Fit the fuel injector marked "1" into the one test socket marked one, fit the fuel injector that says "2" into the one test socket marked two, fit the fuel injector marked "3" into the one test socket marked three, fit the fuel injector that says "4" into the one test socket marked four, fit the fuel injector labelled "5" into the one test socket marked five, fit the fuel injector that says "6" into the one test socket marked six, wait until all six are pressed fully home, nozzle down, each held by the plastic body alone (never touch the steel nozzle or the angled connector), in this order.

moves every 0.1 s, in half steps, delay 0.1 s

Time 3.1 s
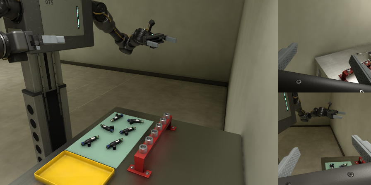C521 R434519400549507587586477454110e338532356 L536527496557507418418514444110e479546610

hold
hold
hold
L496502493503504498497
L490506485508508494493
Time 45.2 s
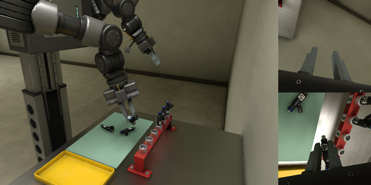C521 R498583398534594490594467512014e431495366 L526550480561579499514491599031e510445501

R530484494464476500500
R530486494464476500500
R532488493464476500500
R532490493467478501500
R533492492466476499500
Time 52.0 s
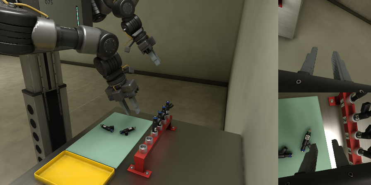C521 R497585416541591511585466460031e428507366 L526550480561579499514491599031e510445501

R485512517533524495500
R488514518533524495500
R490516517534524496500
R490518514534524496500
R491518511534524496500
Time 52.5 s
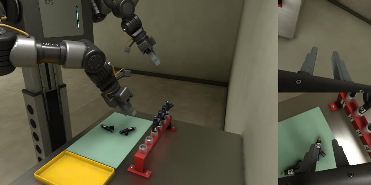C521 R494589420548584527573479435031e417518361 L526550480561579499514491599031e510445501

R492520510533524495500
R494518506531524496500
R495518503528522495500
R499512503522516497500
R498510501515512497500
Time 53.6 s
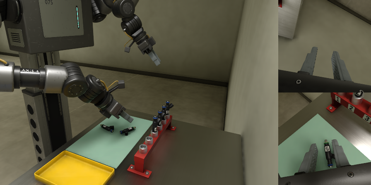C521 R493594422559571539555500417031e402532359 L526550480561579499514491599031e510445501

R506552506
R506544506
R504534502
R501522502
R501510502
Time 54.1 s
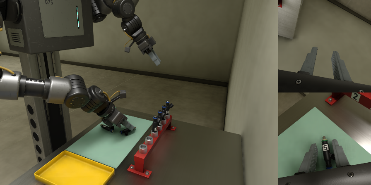C521 R494604423558571539555500417031e403538362 L526550480561579499514491599031e510445501

R501504502
hold
R500500500
hold
R500500500500500500469
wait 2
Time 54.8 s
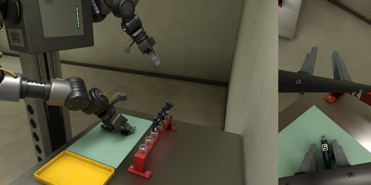C521 R494606423559571539555500417031e403539363 L526550480561579499514491599031e510445501

hold
hold
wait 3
R498494501504504502500
R499488498509510506500
R501480497512518511500
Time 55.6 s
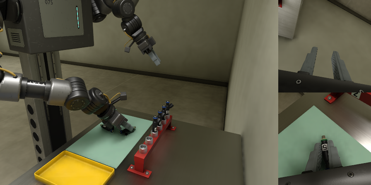C521 R494605423558571539554502416014e403539363 L526550480561579499514491599031e510445501

R501476497517522515500
R502472496521526517500e507484493
R503474493522528519500
R503472491522530519500
R503472491524530518500
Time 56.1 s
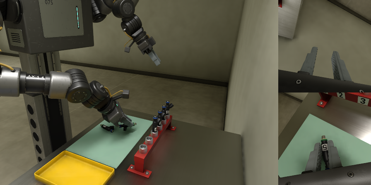C521 R495599421557573538533522408014e404536362 L526550480561579499514491599031e510445501

R504474488524530518500
R505476487523530520500
R506476484523530520500
R508476483522530519500
R507478481524530518500
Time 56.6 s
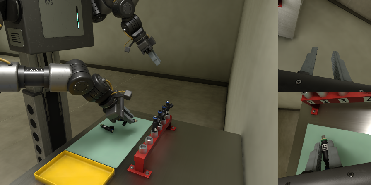C521 R496593418555574539504544410014e404534361 L526550480561579499514491599031e510445501

R507480481524528518500
R508480480524530518500
R508480480522530519500
R508482480522530519500
R507484478523528520500
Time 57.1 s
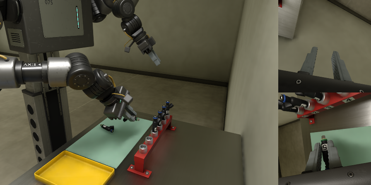C521 R498589414553575540477558422014e405532360 L526550480561579499514491599031e510445501

R507484478523528520500
R509484477524530518500
R509484477524530518500
R509486477522530519500
R510486476522530519500
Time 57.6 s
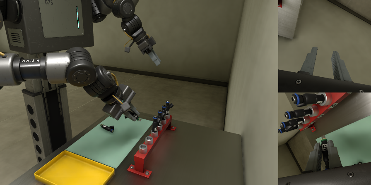C521 R500584408551575542447566447014e406530359 L526550480561579499514491599031e510445501

R510488476522530519500
R509488474524530518500
R509490474524530518500
R509490474524530518500
R509492474522530519500
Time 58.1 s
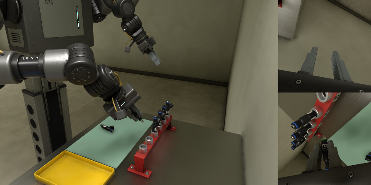C521 R503582401550574544426563477014e407529360 L526550480561579499514491599031e510445501

R509490474523530520500
R509492474523530520500
R509492474522530519500
R509494474522530519500
R509494474524528518500
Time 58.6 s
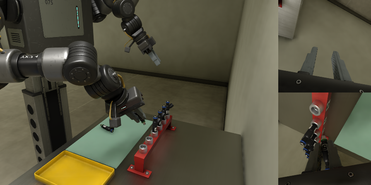C521 R505580395549574546415551510014e410528360 L526550480561579499514491599031e510445501

R511496473524528518500
R511498473522530519500
R511498473522530519500
R509498474522530519500
R509500474524530518500
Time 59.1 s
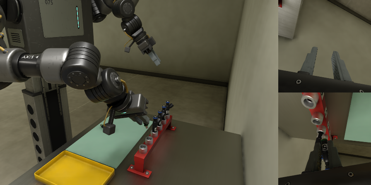C521 R508579388549572548414532540014e413527362 L526550480561579499514491599031e510445501

R509504474524530518500
R509508474522530519500
R507510478521528517500
R507512486520526515500
R503512491516520513500
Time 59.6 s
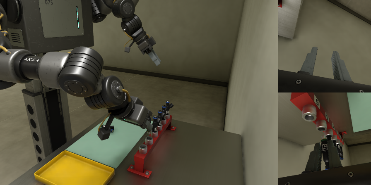C521 R510580382551571550424509565014e416526363 L526550480561579499514491599031e510445501

R502508496511514509500
R500504500
hold
R500500500
hold
hold
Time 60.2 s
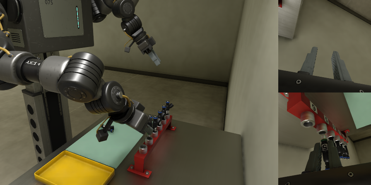C521 R510582381551570550430500571014e417527365 L526550480561579499514491599031e510445501

R500508500
R499518498
R499522498
R500520500
R500520500498500501500
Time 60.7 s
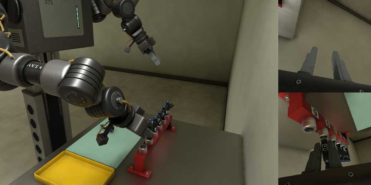C521 R510585381551570550430500571014e418528365 L526550480561579499514491599031e510445501

R500522500
R500528500
R500528500498500504500
R500532500496500505500
R500536500
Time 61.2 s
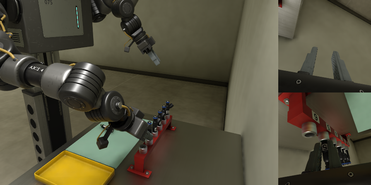C521 R510587381551570550430501571014e419528366 L525550481561579499514491599031e510445501

R499536498496502508500
R499530498
hold
hold
R499520498498500504500
R499510498500500500500
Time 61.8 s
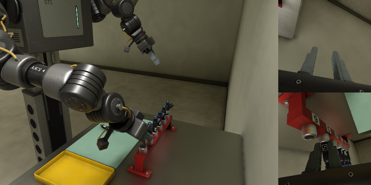C521 R510589381551570550430501571014e419528367 L525550481561579498514491599031e510445501

R499504498
R500498500
hold
R500500500498500501517
hold
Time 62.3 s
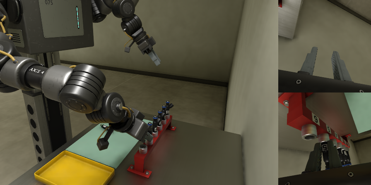C521 R510589381551570550430500571014e418529366 L526550480561579499514491599031e510445501

hold
hold
hold
hold
R490488492
R482476483
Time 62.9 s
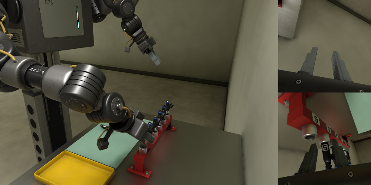C521 R510589381551570550430501571031e418529367 L526550480561579499514491599031e510445501

R474462483497494499500
R472452490494486499500
R469440501492478498500e485456471
R468436514488472501500e489440469
R465436523486466500500e494430470
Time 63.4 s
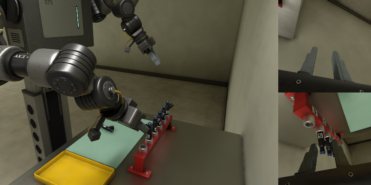C521 R504577379547572552423504563031e414524361 L526550480561579499514491599031e510445501

R464438532484464501500e498428475
R462442537483462500500e500426478
R462446540483462500500e500426483
R461454546484462501500e503432491
R457460551484462501500e504434492
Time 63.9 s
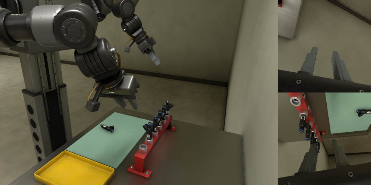C521 R495563387531579552407512536031e412507355 L526550480561579499514491599031e510445501

R456472556484462501500e505442497
R455482559486462500500e509450499
R456496563486460500500e514466507
R456506563483460500500e519480511
R458522560483462500500e525494512
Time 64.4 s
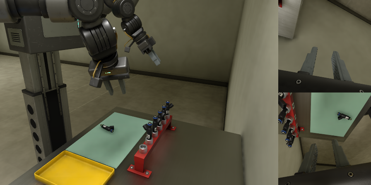C521 R484558402514586548401515502031e414493354 L526550480561579499514491599031e510445501

R461532557483462500500e528486517
R465544552484462501500e536484521
R468548548484462501500e541492525
R471554543483464500500e541510528
R475558541484462498500e543514531
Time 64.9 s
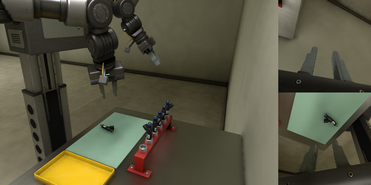C521 R475568415500593537406513468031e421491359 L526550480561579499514491599031e510445502

R476566536484462498500
R480568531483462500500
R482568527483464500500
R485570524483464500500
R488564518484464498500
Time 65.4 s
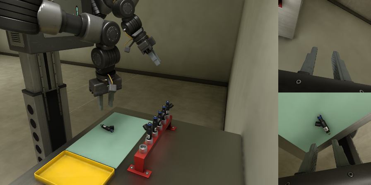C521 R470582422492597524420508441031e432496368 L526550480561579499514491599031e510445501

R493556512486468500500
R497542507488474501500
R498528504492482498500
R498514501
hold
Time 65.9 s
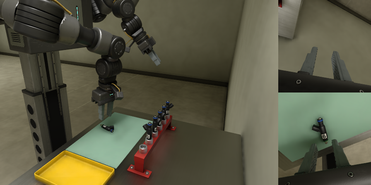C521 R468595425488599510438500422031e440501377 L526550480561579499514491599031e510445501

R500500500500500500500
hold
hold
R500522500
R498544501
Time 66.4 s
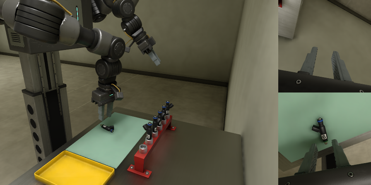C521 R468596425488599510438500422031e440502377 L526550480561579499514491599031e510445501

R498556501
R498548501
R500536500
R498524501
R500512500
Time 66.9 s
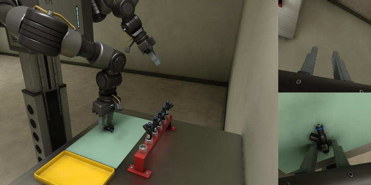C521 R468607425488599510438500422031e440510379 L526550480561579499514491599031e510445501

hold
hold
hold
R500500500500500500469
hold
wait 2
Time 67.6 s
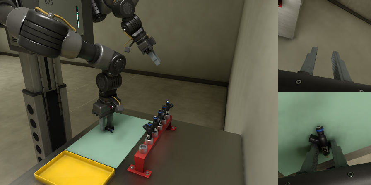C521 R468608425488599510438500422020e440511379 L526550480561579499514491599031e510445501

hold
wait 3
R499486498497500495500
R502470496494498487500
R507454488489496481500
R514448481487494473500e493452478
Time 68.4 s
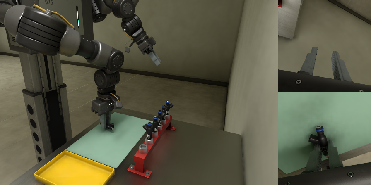C521 R468605425493600507439501421014e439509378 L526550480561579499514491599031e510445501

R521446471483492468500
R526450463482492466500
R530454458482492466500
R534458453481492465500
R535462452481492465500
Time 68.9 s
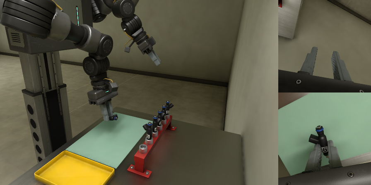C521 R474592416521598493445506417014e437498372 L526550480561579499514491599031e510445501

R536464449481492465500
R536470449481492465500
R536472447481492465500
R536474447483492463500
R539476447483492463500e452514460
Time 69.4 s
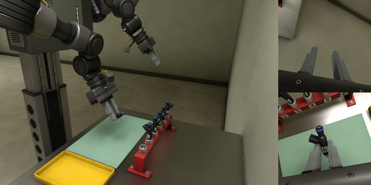C521 R483584404550585481453508412014e430495366 L526550480561579499514491599031e510445501

R539480447483492463500e442522457
R539482447483492463500
R536484449484492465500e419542456
R534484453484492470500e424546462
R532486454484494470500e440546475
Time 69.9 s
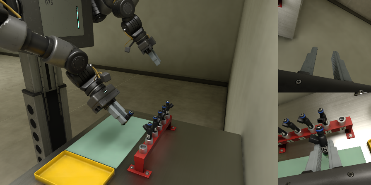C521 R492580392571566475460508408014e416501356 L526550480561579499514491599031e510445502

R534488453486494468500e458546487
R534490450485492467500e466554496
R539492447482490466500e472568505
R541494446480492463500e475580512
R536500449483492463500e482580520
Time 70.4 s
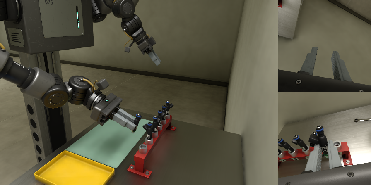C521 R502578379588539472468504405014e405514353 L526550480561579499514491599031e510445501

R528506459484492465500e491570523
R519510475487494473500e498556523
R512510489490496482500e499544520
R507506496
R502502499
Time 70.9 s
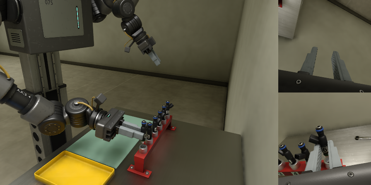C521 R507579371595516473473500404014e403529357 L526550480561579499514491599031e510445501

hold
hold
R500500500499500498500
hold
R501502502
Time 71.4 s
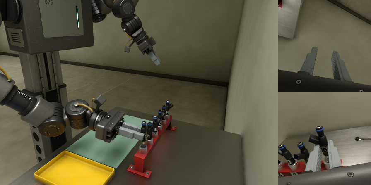C521 R507580371595515473473500404014e402530358 L526550480561579499514491599031e510445501

R501508502
R499518503
R499522503
R498522501
R500522500
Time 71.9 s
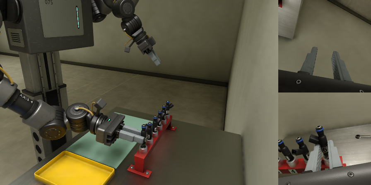C521 R507583371595515473473500404014e403533359 L526550480561579499514491599031e510445501

R498522501501500502500
R500526500501500504500
R500530500502500506500
R500532500
R500536500
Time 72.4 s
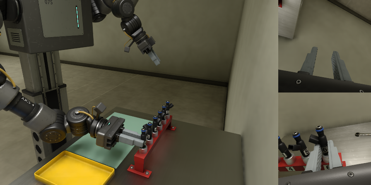C521 R507586371595514473473500404014e403535361 L525550481561579498514491599031e510445501

R500536500501498509500
hold
hold
hold
R500518500501500504500
R498510501500500500500
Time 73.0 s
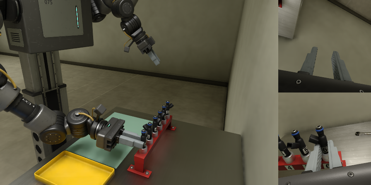C521 R507587371595514473473500404014e403536362 L525550481561579498514491599031e510445501

R500502500
R500498500
hold
R500500500500500500517
hold
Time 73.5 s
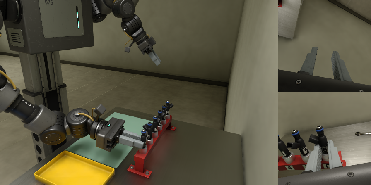C521 R507587371595514473473500404014e403536361 L526550480561579499514491599031e510445501

hold
hold
hold
hold
R483498507
R466494511
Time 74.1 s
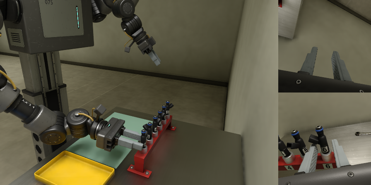C521 R507587371595514473473500404031e403536362 L526550480561579499514491599031e510445501

R450486515
R442474515500500500538e449498479
R439456517
R441440516
R446430517
